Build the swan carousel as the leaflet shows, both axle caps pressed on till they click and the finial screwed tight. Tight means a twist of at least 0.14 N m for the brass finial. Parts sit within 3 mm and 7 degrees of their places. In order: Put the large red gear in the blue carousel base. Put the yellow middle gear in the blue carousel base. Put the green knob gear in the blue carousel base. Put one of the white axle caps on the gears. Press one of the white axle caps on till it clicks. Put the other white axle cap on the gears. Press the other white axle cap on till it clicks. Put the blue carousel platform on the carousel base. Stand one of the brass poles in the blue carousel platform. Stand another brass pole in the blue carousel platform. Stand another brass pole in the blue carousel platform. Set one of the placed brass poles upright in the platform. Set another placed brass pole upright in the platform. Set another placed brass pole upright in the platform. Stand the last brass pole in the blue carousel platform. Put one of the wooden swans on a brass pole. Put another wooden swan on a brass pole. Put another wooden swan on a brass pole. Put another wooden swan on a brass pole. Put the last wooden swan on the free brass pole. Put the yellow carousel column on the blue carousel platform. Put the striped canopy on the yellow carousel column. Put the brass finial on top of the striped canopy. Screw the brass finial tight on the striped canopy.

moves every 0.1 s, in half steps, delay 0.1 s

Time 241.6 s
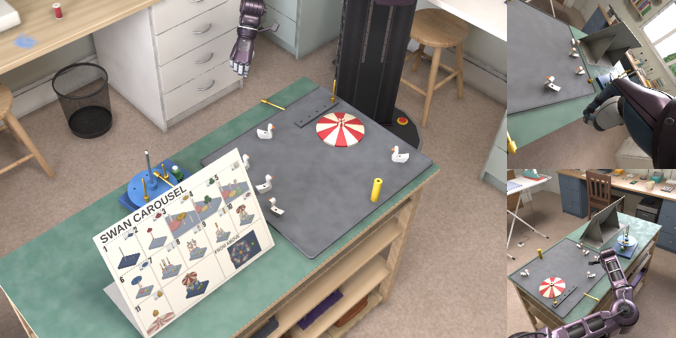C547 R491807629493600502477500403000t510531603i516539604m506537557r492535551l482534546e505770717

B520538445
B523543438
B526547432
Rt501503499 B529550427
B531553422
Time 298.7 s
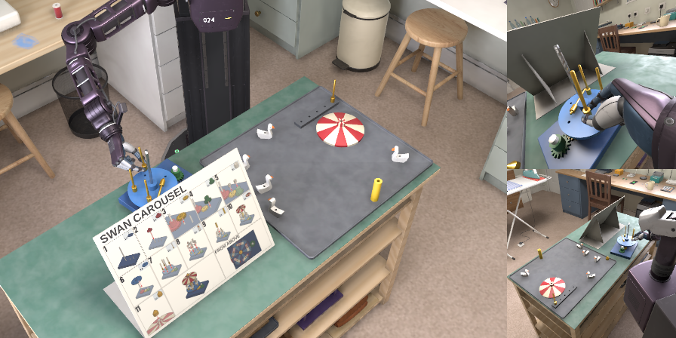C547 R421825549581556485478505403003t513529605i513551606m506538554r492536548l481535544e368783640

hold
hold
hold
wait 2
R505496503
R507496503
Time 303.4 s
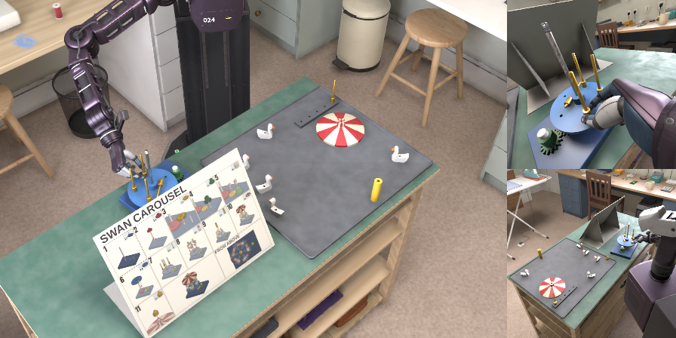C547 R420831548579560485478505403003t513529605i513551605m506538554r492536548l481535544e370786639

R500498500
R498498498500502500500
R493498495500504500500
R491498494500506500500
R490498490500506500500
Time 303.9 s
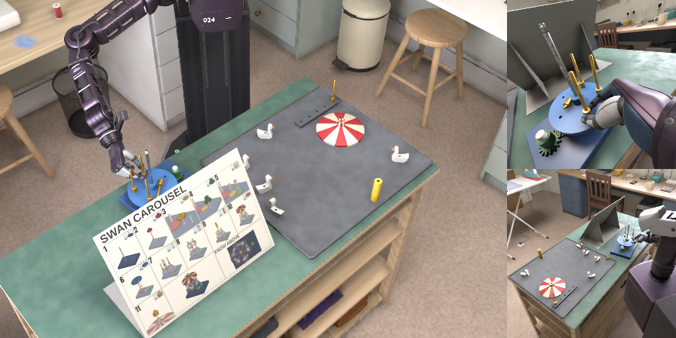C547 R419831548579559484477505403003t513529605i513551605m506538554r492536548l481535544e370786638

R490498488500506500500
R489498486500506500500
R489498484498508500500
R490496481498508500500
R494498481500508500500
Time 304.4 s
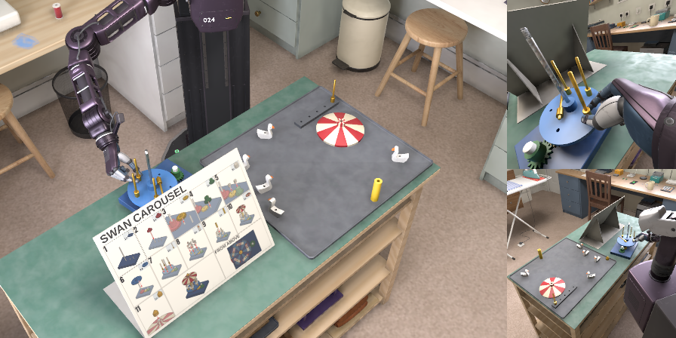C547 R416831544578559480471505404003t513529605i513551605m506538554r492536548l481535544e371786637

R496498480500508502500
R498498480500508502500
R500498480500508500500
R503498481500506500500
R503498485500506500500
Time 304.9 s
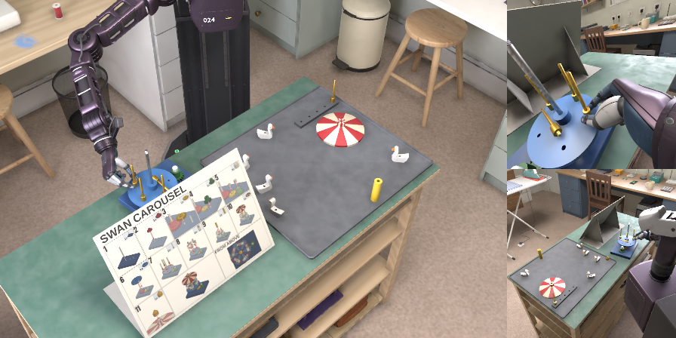C547 R415831539576560475465505406003t513529605i513551605m506538554r492536548l481535544e374786634

R504498487e510492488
R504498489498504500500e508494490
R505498493
R504498497500502500500
hold
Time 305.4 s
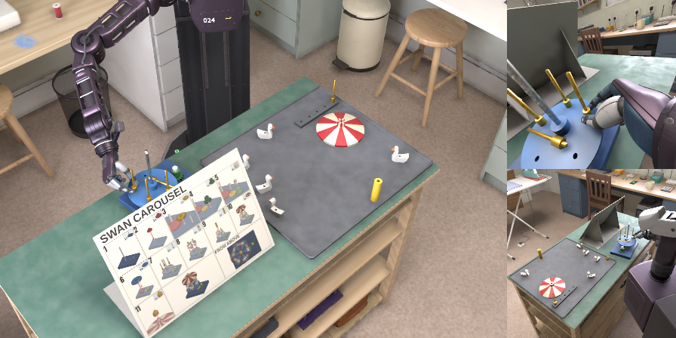C547 R415831535575559472462505408003t513529605i513551605m506538554r492536548l481535544e376785631

hold
hold
Rt501505499i501496499
Rt500499500i500499500
Rt500498500i500502500
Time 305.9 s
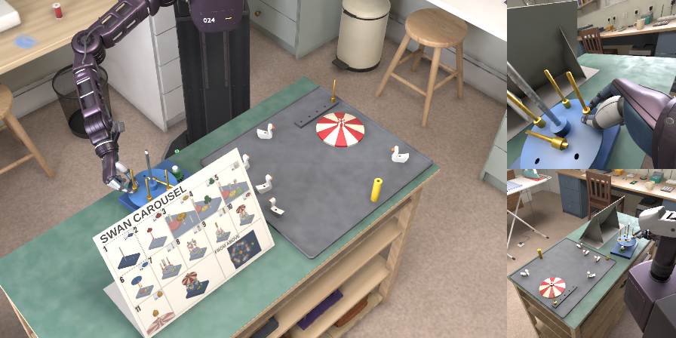C547 R415831535575559472462505408003t513529605i513551605m506538554r492536548l481535544e377785631

Rt500496500i499504500
Rt500491499i499508499m500500502r500500502l500500501
Rt500492500m500499504r500500503
Rt500495500i500503500m500500504r500500503l501498503
Rt500499500m500499505r500500503l500499503
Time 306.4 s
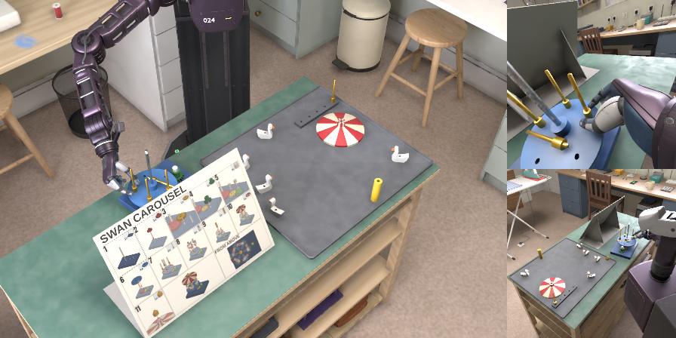C547 R415831535575559472462505408014t512521605i512558605m506537556r492535550l481535544e377785631

Rm500500504r500498503l501498503
Rm500499503r500498503l501499503
R502496502m500500502r500499503
hold
Rl500500501
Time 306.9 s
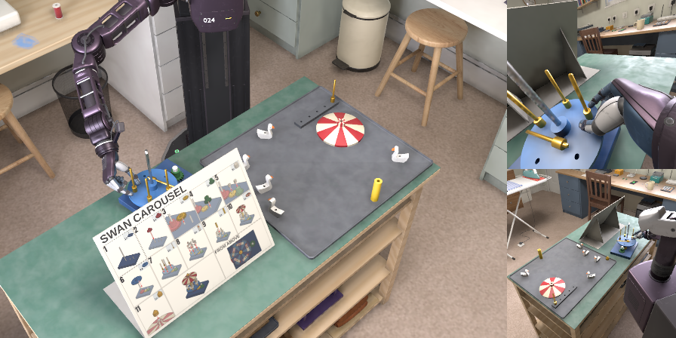C547 R415831534575559472462505408015t512520605i513559605m506536561r492534555l482533549e377785631

hold
hold
hold
R501498504
R501496504
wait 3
R489488508t500504499i500496499
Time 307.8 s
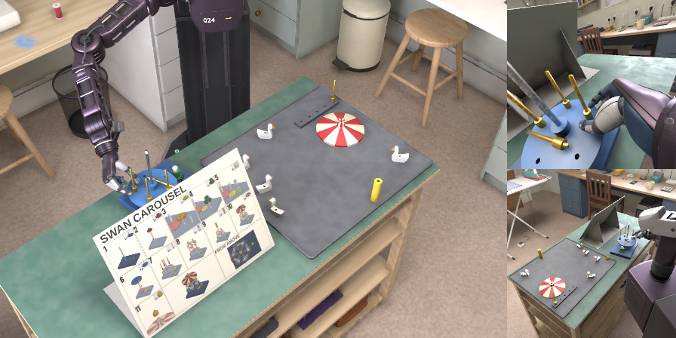C547 R415831535575559472462505408015t512520605i513559605m506537562r492534556l482533550e376785631

R476476515498500502500t501508498i501492498m500500498r500500498l500500498
R469460528t500503500i500497500m500500501r500500499l500501500
R470450544499500504500t501505499i501496499m500500499r500500498l500500499
R475440562501500508500t500496501i500504501m500500502r500500501l500500501
R485436572502500512500t500498501i500502501
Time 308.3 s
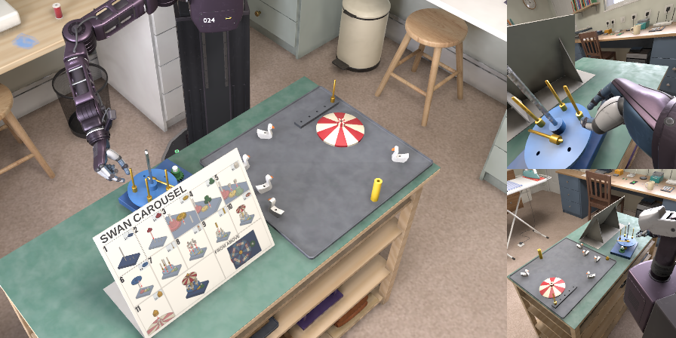C547 R408823541574561471461504408006t513526604i513553604m506536561r492534554l482533549e370779636

R508444576505500513500i499503501
R531460565505500513500
R554500526505500513500
R566536485503500514500
R566554463502500512500
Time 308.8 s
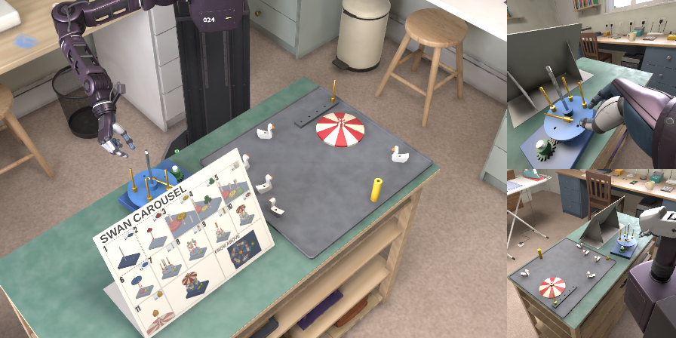C547 R413816553566570473460502408011t513523605i513556605m506536563r492534555l482533550e362771646

R554552461501500508500
R534542475
R519532490498500502500
R508516499
R504506501
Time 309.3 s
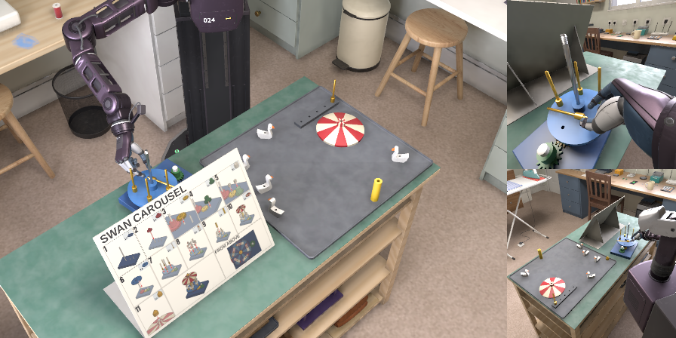C547 R423827546563573473460501408011t513523605i513556605m506536563r492534555l482533550e370777635

hold
hold
hold
R504506499
R508516499498502500500
R510520498
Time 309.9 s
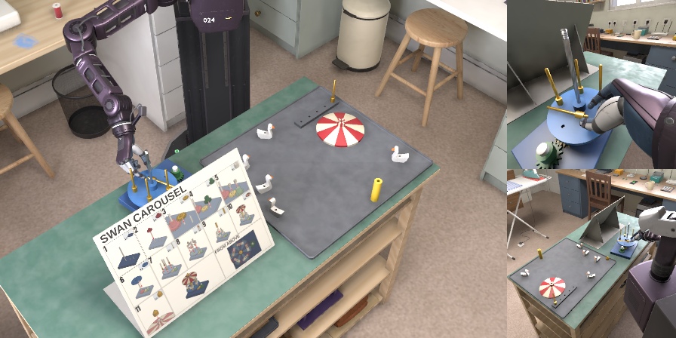C547 R423828546563573473460500408011t513523605i513556605m506536563r492534555l482533550e371778635

R508518499500502500500
R506510499
R506508501
R507504505500504500500
R512500508500508500500
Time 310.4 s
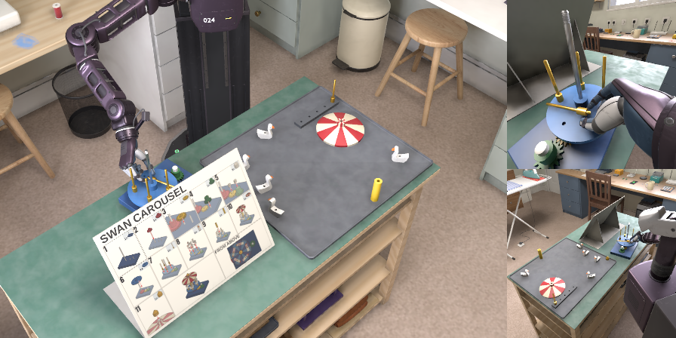C547 R425832545562573472459500409011t513523605i513556605m506536563r492534555l482533550e372781634

R514500510500512500500t499499500
R514500510500514500500
R514500508500512500500
R512500508500510500500
R511500506500508500500
